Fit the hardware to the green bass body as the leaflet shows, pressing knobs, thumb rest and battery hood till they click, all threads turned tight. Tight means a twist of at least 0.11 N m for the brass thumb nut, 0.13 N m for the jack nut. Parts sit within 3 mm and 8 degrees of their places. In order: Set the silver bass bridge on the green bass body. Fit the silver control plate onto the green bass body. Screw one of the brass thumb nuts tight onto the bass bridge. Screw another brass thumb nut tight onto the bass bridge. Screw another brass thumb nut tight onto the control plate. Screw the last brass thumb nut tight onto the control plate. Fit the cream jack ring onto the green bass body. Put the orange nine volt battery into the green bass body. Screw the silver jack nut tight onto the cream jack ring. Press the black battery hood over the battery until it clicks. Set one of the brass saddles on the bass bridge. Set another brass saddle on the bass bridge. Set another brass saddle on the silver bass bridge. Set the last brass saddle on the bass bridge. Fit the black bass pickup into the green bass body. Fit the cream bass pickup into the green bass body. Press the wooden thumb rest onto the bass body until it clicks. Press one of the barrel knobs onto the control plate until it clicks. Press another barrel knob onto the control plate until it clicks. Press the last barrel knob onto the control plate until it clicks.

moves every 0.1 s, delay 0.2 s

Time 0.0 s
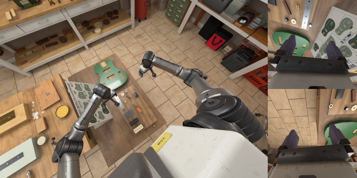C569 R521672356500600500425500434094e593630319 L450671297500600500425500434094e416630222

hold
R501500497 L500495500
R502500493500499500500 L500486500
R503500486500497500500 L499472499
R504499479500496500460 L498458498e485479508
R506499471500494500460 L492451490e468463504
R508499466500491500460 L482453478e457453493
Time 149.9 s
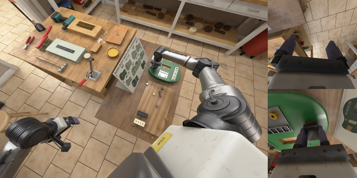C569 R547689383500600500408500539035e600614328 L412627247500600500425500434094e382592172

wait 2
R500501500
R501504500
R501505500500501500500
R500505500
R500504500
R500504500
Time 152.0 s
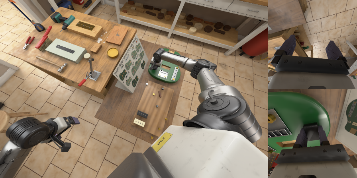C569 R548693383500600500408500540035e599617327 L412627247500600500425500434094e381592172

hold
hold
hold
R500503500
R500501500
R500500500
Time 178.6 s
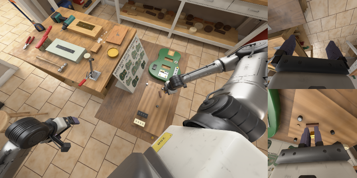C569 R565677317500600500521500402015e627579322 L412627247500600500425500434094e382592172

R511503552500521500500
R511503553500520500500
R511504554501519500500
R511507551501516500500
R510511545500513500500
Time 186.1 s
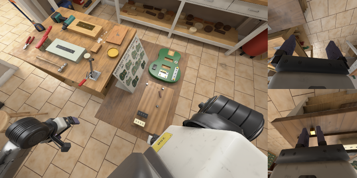C569 R532699223501600500406500535026e606649255 L411627247500600500425500434094e382592172

hold
hold
R500500500500500500474
hold
hold
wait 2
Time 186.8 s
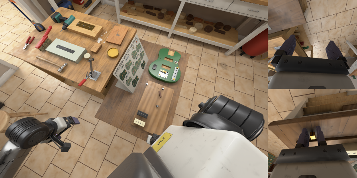C569 R532702222500600499406500534026e606649256 L412627247500600500425500434094e382592172

hold
hold
hold
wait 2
R500491500e499500503
R500480501e501500502
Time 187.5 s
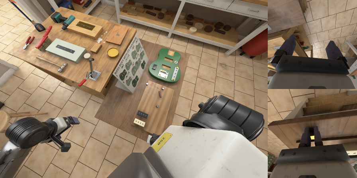C569 R532702222500600499406500534014e606649256 L411627247500600500425500434094e382592172

R501466503498500501500e505498502
R502459507493500502500e510495508
R505471518482500506500e520486531
R506487529472500510500e529475556
R507495533468500512500e530467567
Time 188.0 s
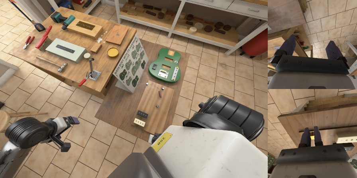C570 R532687224497600491406500534014e608648258 L411627247500600500425500434094e382592172

R506496530467500512500
R505497525469501511500
R504496524473501510500
R505497525475501510500
R505507525478501509500
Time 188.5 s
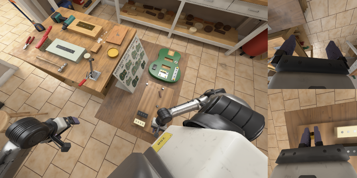C569 R536684239479577439406501534014e621632288 L412627247500600500425500434094e382592172

R504519523481501507500
R502523513487501504500
R500521504
R500515499
R500508499
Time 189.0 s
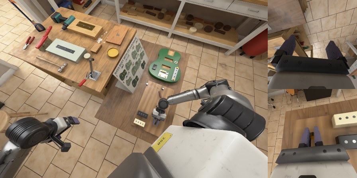C569 R537692250469550419407501536014e620625300 L411627247500600500425500434094e382592172

R500504500
R500502500
R500501500
R500501500500500500512
hold
hold
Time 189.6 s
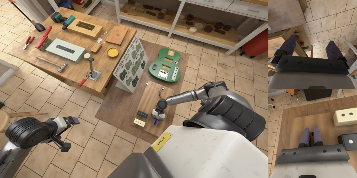C569 R537695250470550419406501535014e619627298 L412627247500600500425500434094e382592172

hold
hold
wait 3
R500492500
R501484500501498500500
R503486500509485498500
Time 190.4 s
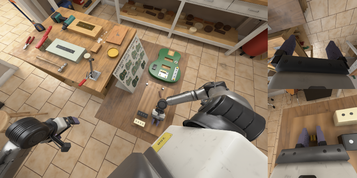C569 R537695250470550419406501535026e619628298 L411627247500600500425500434094e382592172

R505493501518471497503
R504497503525464498500
R504498504527461500500
R505498505528459504500
R503498506527459509500
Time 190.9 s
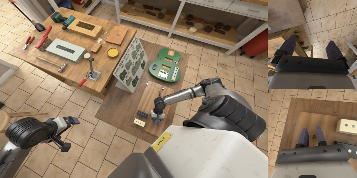C569 R539690250499569427400499500026e613629304 L411627247500600500425500434094e382592172

R502498505525459513500
R502498504522459516500
R502498503519461518500
R501499502515465518500
R501500500510473515500
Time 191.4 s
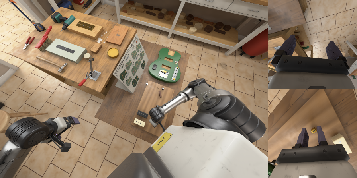C569 R541689253519596478428499430029e601636306 L411627247500600500425500434094e382592172

R501501499506482510500
R501501500503491505500
hold
hold
hold
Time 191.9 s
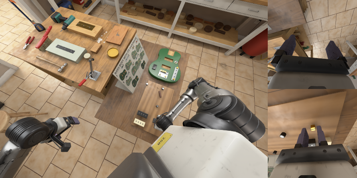C569 R542689253501600500465501406029e602635307 L412627247500600500425500434094e382592172

hold
R500504499
R500509499
R500514500
R500517500e498501501
R500516500e498501501
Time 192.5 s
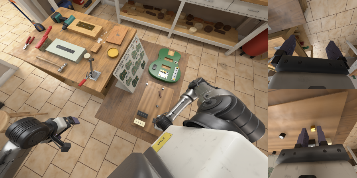C569 R542691253501600500465501406029e602635307 L411627247500600500425500434094e382592172

R500511500e499501500
R500505500
hold
hold
R500500500500500501471
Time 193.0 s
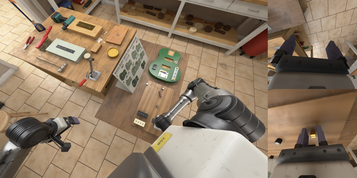C569 R542697253501600500465501406029e601636306 L411627247500600500425500434094e382592172

hold
hold
hold
hold
hold
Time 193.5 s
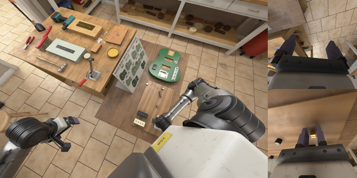C569 R542697253500600500465500406022e601636306 L412627247500600500425500434094e382592172

hold
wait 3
R500490501
R501480504
R505473516
R510472530500501500500
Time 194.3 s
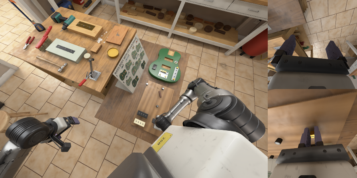C569 R542696253500600500465500406015e602635307 L411627247500600500425500434094e382592172

R516480545
R519489555
R520491559
R519489558500501500500
R519492558
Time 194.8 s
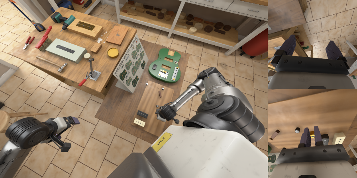C569 R548684271500600500464500407015e611617318 L411627247500600500425500434094e382592172

R520496559500501500500
R520498560
R520499559500501500500
R520499559
R520499559501501500500
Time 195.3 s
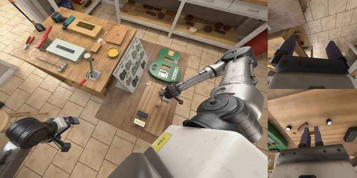C569 R559681303500600500463500407015e622588324 L412627247500600500425500434094e382592172

R520499559
R520499559500501499500
R520499559500501499500
R519500559500501500500
R518503555
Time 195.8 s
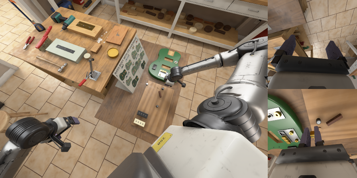C569 R569681335500600500461500408015e626577324 L412627247500600500425500434094e382592172

R516507549
R512512533
R506514517
R502510506
R500504501
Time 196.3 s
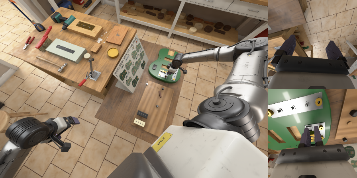C569 R578683362499600500460499408015e623580325 L412627247500600500425500434094e382592172

hold
R500500500500501500500
R500500499
hold
hold
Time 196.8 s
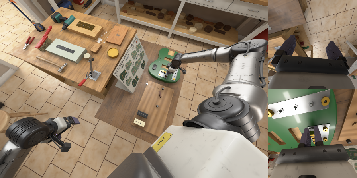C569 R579686364500600500459500409015e622582326 L412627247500600500425500434094e382592172

hold
R500501500
R500503501500499500500
R500505501
R499505500
R499504499
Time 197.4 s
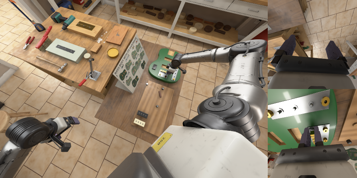C569 R579687364500600500460500408015e622582326 L412627247500600500425500434094e382592172

R500504500
R500505500
R500505500
hold
hold
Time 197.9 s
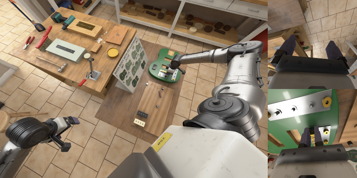C569 R579689364500600500460500408015e621584326 L412627247500600500425500434094e382592172

R500500500
hold
hold
hold
R500500500500500500510
R500500500500500500508
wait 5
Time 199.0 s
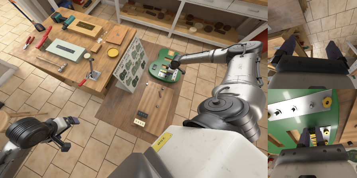C569 R579689364500600500460500408024e621584326 L411627247500600500425500434094e382592172

hold
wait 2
R499493499
R496485495
R488482482
R478484467500500500527
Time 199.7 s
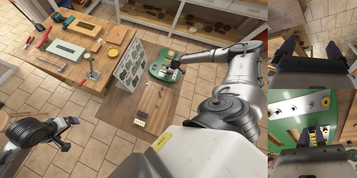C569 R578687364500600500460500408023e622584326 L411627247500600500425500434094e382592172

R471490456
R467495452
R466498451
R466500451
R467501450
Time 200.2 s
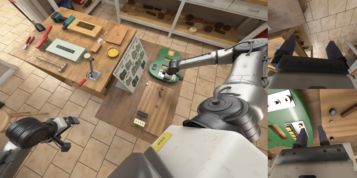C569 R565681344500600500460500408040e624580325 L412627247500600500425500434094e382592172

R467500450
R466500451500499500500
R466500451
R466500450e476538502
R467500451
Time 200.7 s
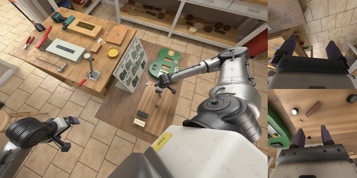C569 R547681317500600500461500408050e618593327 L412627247500600500425500434094e382592172

R466500451
R466500451
R467501451
R467501451
R469504454e457542483
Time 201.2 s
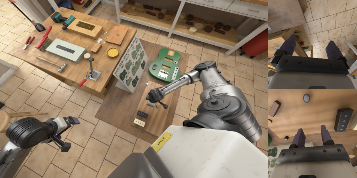C569 R528681290500600500461500408050e603616325 L412627247500600500425500434094e382592172

R472508459
R481512473
R491514485
R498509495
hold
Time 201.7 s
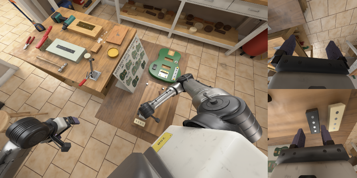C569 R515685270500600500461500408050e583637316 L411627247500600500425500434094e382592172

hold
hold
hold
R500504500
R500509500
R500514500
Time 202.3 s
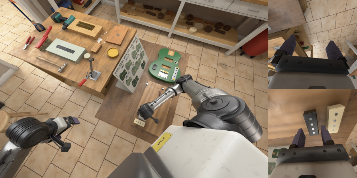C569 R514686269500600500461500408050e582638315 L411627247500600500425500434094e382592172

R500518500500499500500
R500516500
R500510499
R500505500
hold
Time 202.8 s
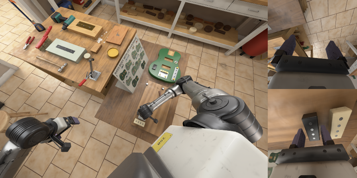C569 R514694269500600500462500408050e583639313 L411627247500600500425500434094e382592172

R500500500
R500500500500500500460
R500500500500500500460
R500500500500500500460
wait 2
R500500500500500500460
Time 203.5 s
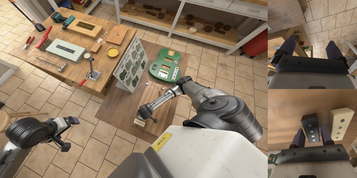C569 R514695269500600500462500408050e583639313 L411627247500600500425500434094e382592172

R500500500500500500490
R500500500500500500490
R500500500500500500490
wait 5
R500490500
R501479502
R506469512
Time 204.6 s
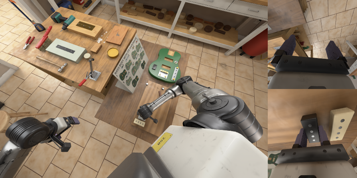C569 R514695269500600500462500408037e583639313 L411627247500600500425500434094e382592172

R514464526
R523473541e529462527
R528485551
R530494555
R531498556500501500500
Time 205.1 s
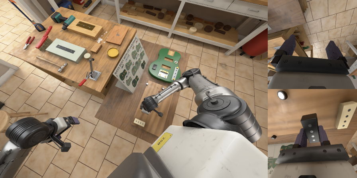C569 R521680282500600500462500408037e590629321 L411627247500600500425500434094e382592172

R531499556500501500500
R530499557
R530499556
R531499556
R531499555
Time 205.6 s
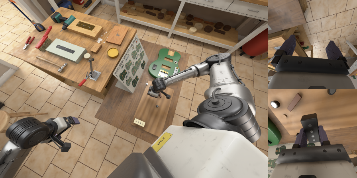C569 R538679313500600500461500408037e610604328 L412627247500600500425500434094e382592172

R531499556
R530498557500501500500
R530498556
R531499556
R531499556
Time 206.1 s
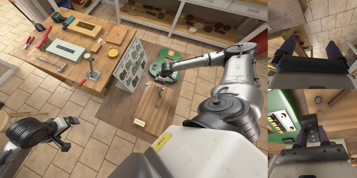C569 R554678343500600499460499408037e619587327 L412627247500600500425500434094e382592172

R530499556
R530501555
R529506551
R525511545
R515517529501500499500
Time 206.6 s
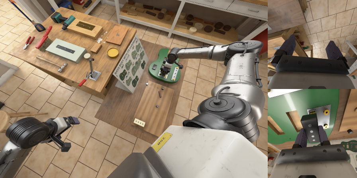C569 R571679373499600499460499408037e620584328 L412627247500600500425500434094e382592172

R506520511e489513505
R501514501
hold
hold
hold
